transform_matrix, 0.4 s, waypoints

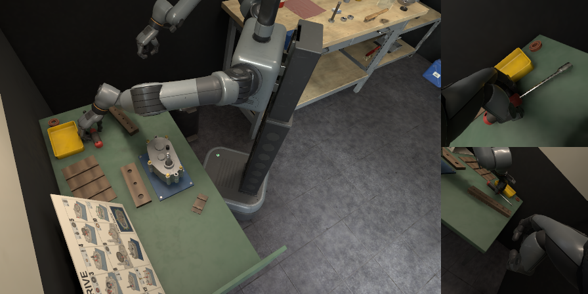R 556 -92 979, 0 0 -100, 65 76 0, 10, tips 18 28 108, 26 65 109, 6 44 75, -13 40 67. L 661 313 836, 0 0 -100, -69 -72 0, 35, tips 17 -21 124, 26 -73 124, 6 -72 125, -15 -73 121. Base. Camera 38 897 1807, 6 -57 -82, -96 -24 10
right matrix: -0.757 0.654 0.005 0.556 0.654 0.757 -0.002 -0.092 -0.005 0.001 -1.000 0.979; gripper: 0.010; thumb: 0.018 0.028 0.108; index: 0.026 0.065 0.109; middle: 0.006 0.044 0.075; ring: -0.013 0.040 0.067
left matrix: 0.724 -0.689 0.001 0.661 -0.689 -0.724 -0.002 0.313 0.003 0.001 -1.000 0.836; gripper: 0.035; thumb: 0.017 -0.021 0.124; index: 0.026 -0.073 0.124; middle: 0.006 -0.072 0.125; ring: -0.015 -0.073 0.121
base: 0.000 0.000 0.000

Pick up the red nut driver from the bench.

right matrix: -0.757 0.654 0.005 0.556 0.654 0.757 -0.002 -0.092 -0.005 0.002 -1.000 0.979; index: 0.026 0.064 0.109; middle: 0.006 0.043 0.074
left matrix: 0.723 -0.690 0.003 0.661 -0.690 -0.723 -0.001 0.313 0.003 -0.001 -1.000 0.837; gripper: 0.022; thumb: 0.017 -0.028 0.124; index: 0.026 -0.066 0.124; middle: 0.006 -0.064 0.125; ring: -0.015 -0.069 0.121
